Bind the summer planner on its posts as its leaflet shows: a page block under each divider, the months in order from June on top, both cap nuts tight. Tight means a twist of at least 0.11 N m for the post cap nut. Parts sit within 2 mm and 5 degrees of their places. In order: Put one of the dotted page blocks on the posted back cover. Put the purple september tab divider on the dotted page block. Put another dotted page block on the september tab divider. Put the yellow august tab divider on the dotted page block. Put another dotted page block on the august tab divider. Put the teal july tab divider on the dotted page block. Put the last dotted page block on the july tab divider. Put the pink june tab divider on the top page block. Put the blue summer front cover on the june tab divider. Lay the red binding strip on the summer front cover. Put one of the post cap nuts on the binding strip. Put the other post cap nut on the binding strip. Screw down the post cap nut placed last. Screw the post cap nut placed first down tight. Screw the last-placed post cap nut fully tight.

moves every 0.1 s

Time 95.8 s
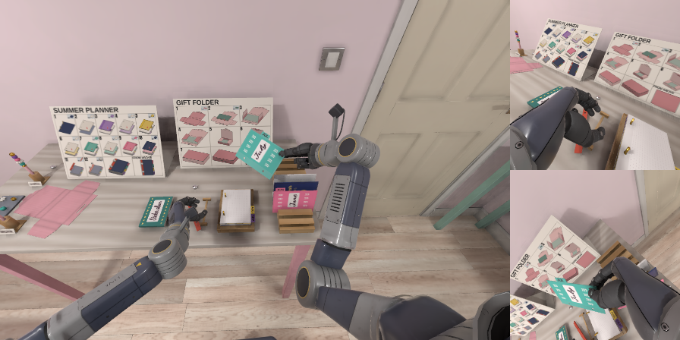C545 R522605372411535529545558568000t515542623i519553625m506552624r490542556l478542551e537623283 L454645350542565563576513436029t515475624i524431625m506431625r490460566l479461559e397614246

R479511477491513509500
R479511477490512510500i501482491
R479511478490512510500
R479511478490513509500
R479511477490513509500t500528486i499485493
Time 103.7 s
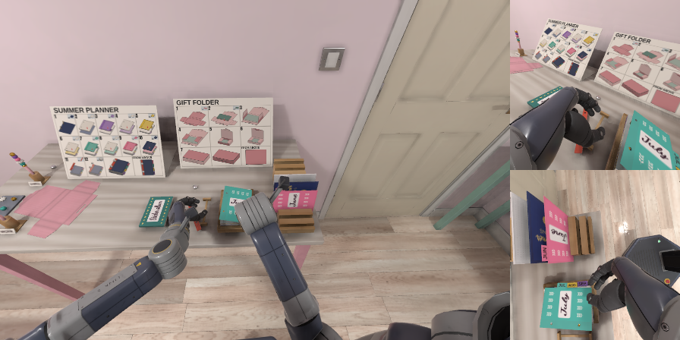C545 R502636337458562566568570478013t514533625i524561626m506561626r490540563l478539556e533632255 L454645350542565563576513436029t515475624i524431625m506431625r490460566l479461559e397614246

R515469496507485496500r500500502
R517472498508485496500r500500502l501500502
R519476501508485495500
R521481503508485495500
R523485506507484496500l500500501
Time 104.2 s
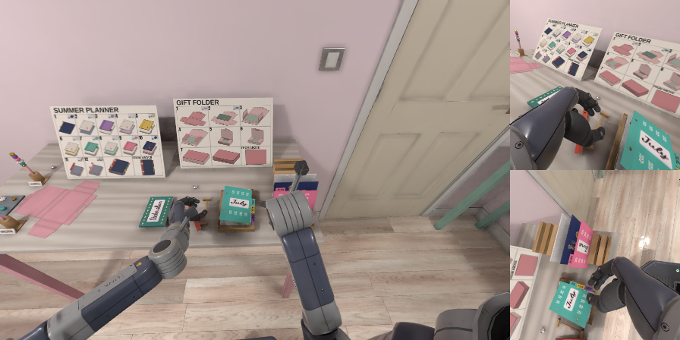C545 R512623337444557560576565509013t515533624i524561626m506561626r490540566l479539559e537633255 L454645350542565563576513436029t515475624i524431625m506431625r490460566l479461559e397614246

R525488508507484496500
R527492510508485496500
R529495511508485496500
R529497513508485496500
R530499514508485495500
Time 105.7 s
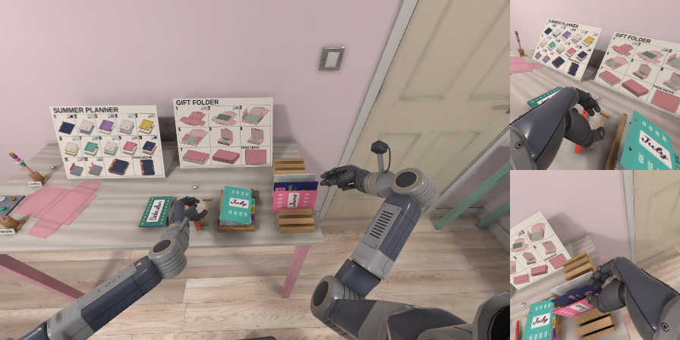C545 R558620360420557519540527587013t515533624i524561626m506561626r490540566l478539559e546628276 L454645350542565563576513436029t515475624i524431625m506431625r490460566l479461559e397614246

R520504517507485496500
R516507517508485496500
R509512518508485495500
R502515519507485495500
R497517519507486496500
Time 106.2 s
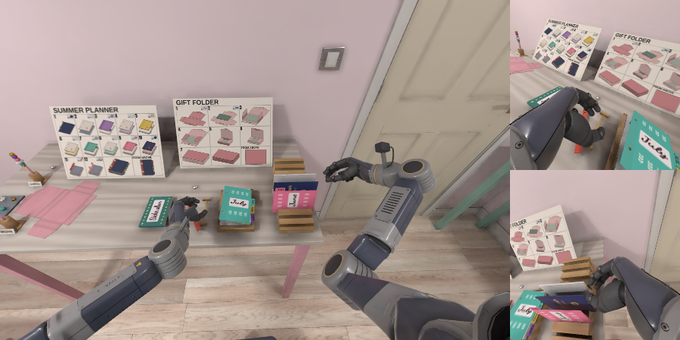C545 R563626370421562503513512598013t515533624i524561626m506561626r490540566l478539559e553622288 L454645350542565563576513436029t515475624i524431625m506431625r490460566l479461559e397614246

R495517518506488496500
R495512512504492497500
R497506505503496498500
R499502501
hold
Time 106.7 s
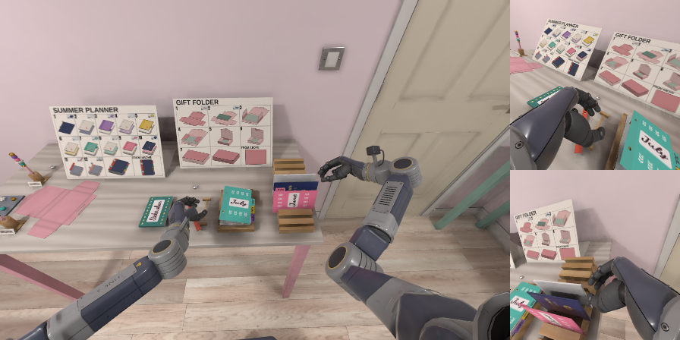C545 R561631375424565498503506600013t515533624i524561626m506561626r490540566l478539559e556619291 L454645350542565563576513436029t515475624i524431625m506431625r490460566l479461559e397614246

hold
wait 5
R499499499
hold
hold
hold
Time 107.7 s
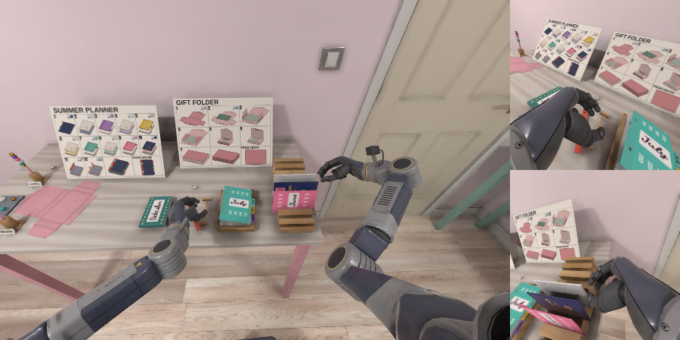C545 R561631375424565498503506600013t515533624i524561626m506561626r490540566l478539559e555620291 L454645350542565563576513436029t515475624i524431625m506431625r490460566l479461559e397614246

L510498510
L519496521
L523496526e518506532
L522496526e517502533
L521495524e517500532
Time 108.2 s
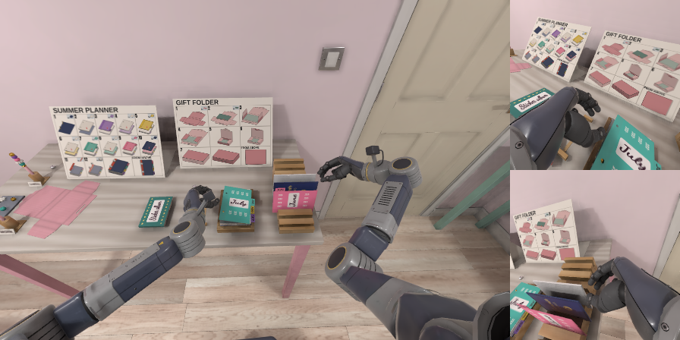C545 R561631375424565498503506600013t515533624i524561626m506561626r490540566l478539559e555620291 L464643362542565563575513436029t515475624i524431625m506431625r490460566l479461559e404617258

L520496522e516499529
R500499498 L516500518e514499523
L512505513e512499516
L509508509e510500510
L506509506e508501507
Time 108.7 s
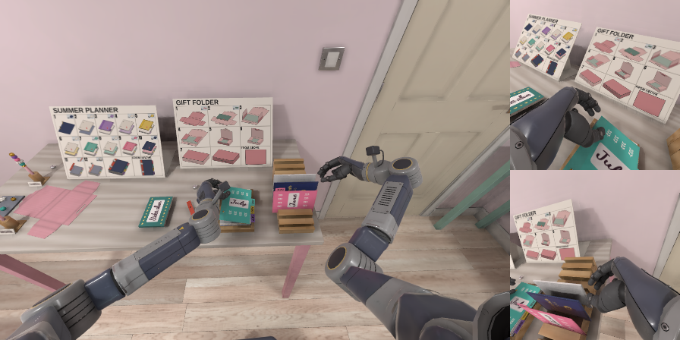C545 R561631374424565498503506600013t515533624i524561626m506561626r490540566l478539559e555620291 L472645371542565563576513436029t515475624i524431625m506431625r490460566l479461559e411616269

L503507503e504501504
L501504500e502500501
L499502499e501500500
L499503499e501500500
Le501500501
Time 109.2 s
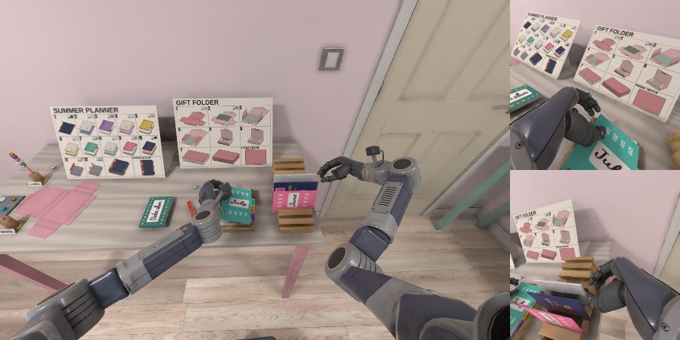C545 R561631375424565498503506600013t515533624i524561626m506561626r490540566l478539559e555620291 L472647372543564564576513436029t517475624i524431625m506431625r490460566l479461559e412617270

Lt497501501
L499502499500500500500
Lt495501501
L500501499t495501500
Lt494502500
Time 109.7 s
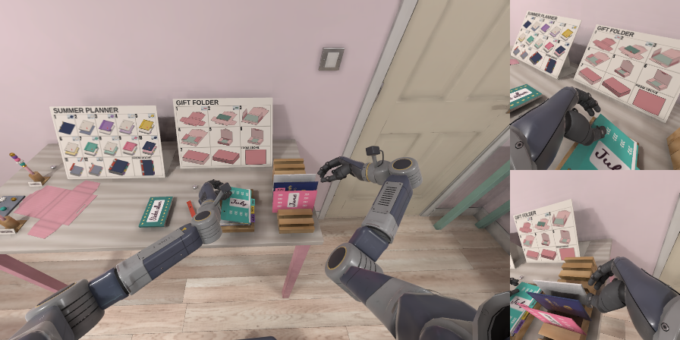C545 R561631375424565498503506600013t515533624i524561626m506561626r490540566l478539559e555620291 L472647372543564564576513436029t517475625i524431625m506431625r490460566l479461559e412617270

Lt494502499
Lt494502499
Lt493502499
L498501499
L497500499t493502500
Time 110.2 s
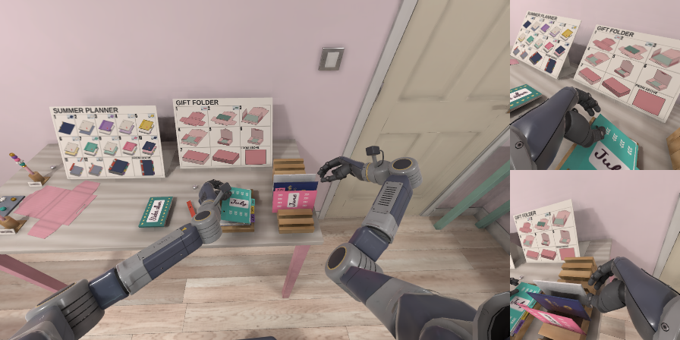C545 R561631374424565498503506600013t515533624i524561626m506561626r490540566l478539559e555620291 L472647372543564564576513436030t516476624i524431625m506431625r490460566l479461559e412617270

L497500499t493502500
L496500499t493502500
L496500499t493501500
L496501499
hold
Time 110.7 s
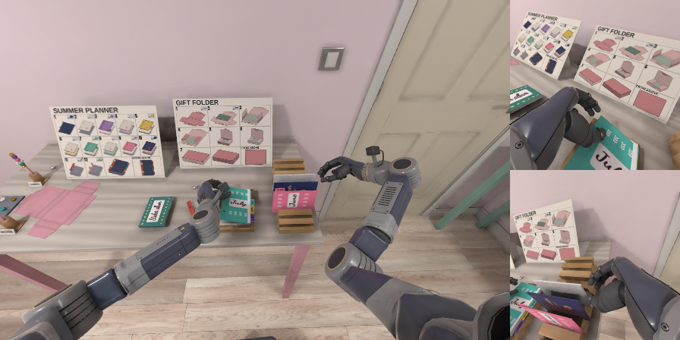C545 R561631374424565498503506600013t515533624i524561626m506561626r490540566l478539559e555620291 L471647372543564564576513436032t515478625i524431625m506431625r490460566l479461559e412617269

Lt493498499
hold
Lt493497499
hold
Lt493497499
Lt493496499
hold
L497501499t493496499
L497499499t493496499
L497498500
L497496500
L497495499t495497499
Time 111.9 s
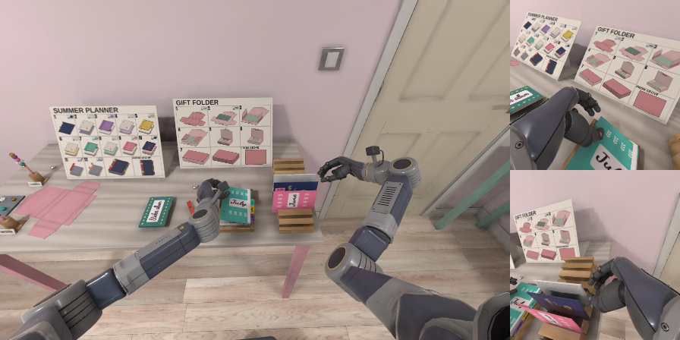C545 R561631374424565498503506600013t515533624i524561626m506561626r490540566l478539559e555620291 L471646372543564563576513436029t512475624i524431625m506431625r490460566l479461559e411617269

Lt497498499
Lt499499500
L500499499t501500500
Lt502500500
Lt503501500
Lt504502501
hold
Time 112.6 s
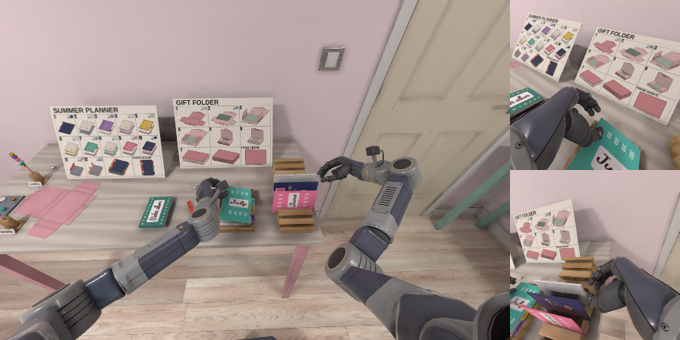C545 R561631374424565498503506600013t515533624i524561626m506561626r490540566l478539559e555620291 L471645372543564564576513436028t513474624i524431625m506431625r490460566l479461559e411616269

hold
L509492497498506502500
L518486495495512505500e491483517
L523490493494514506500e491480520
L525498492494515507500e495482519
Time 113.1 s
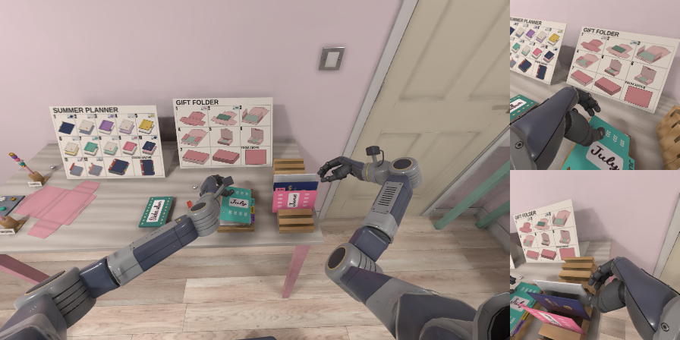C545 R561631374424565498503506600013t515533624i524561626m506561626r490540566l478539559e555620291 L477641370547571553565513425029t514475625i524431625m506431625r490460566l479461559e409611275

L525502492494516507500e498482518
L525503492494516507500e499481520
L525503492494516507500e502480521
L526503492493516506500e504479522
L526503492493516506500e507478523
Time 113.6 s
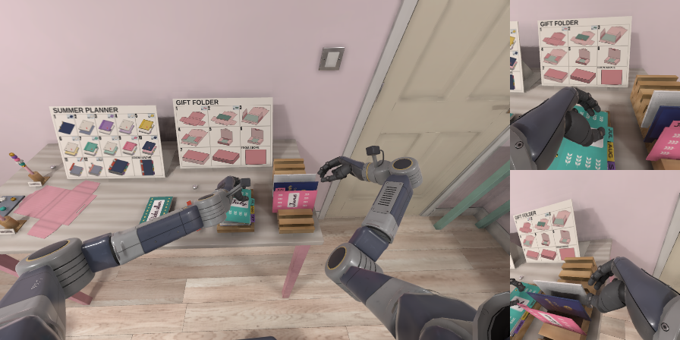C545 R561631374424565498503506600013t515533624i524561626m506561626r490540566l478539559e555620291 L492644365550582529538510408029t514475625i524431625m506431625r490460566l479461559e409601285

L526504493494516507500e510478523
L526505493494516507500e513478522
L523507493494514506500e514481519
L515510494496510504500e511490512
L508514496498505502500e508499505
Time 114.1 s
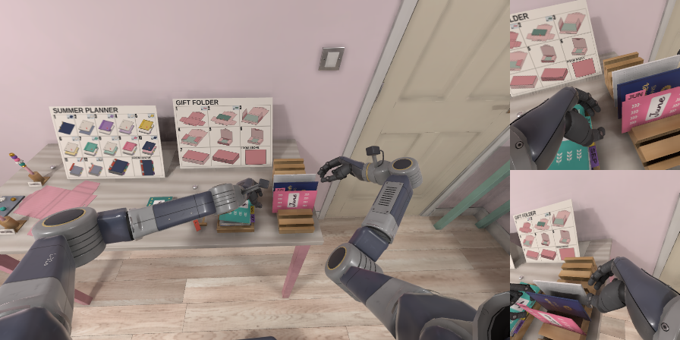C545 R561631374424565498503506600013t515533624i524561626m506561626r490540566l478539559e555620291 L504648361544589507511502401029t515475625i524431625m506431625r490460566l479461559e414591296

L502515498
L499514499
L499508499
L499502499
hold
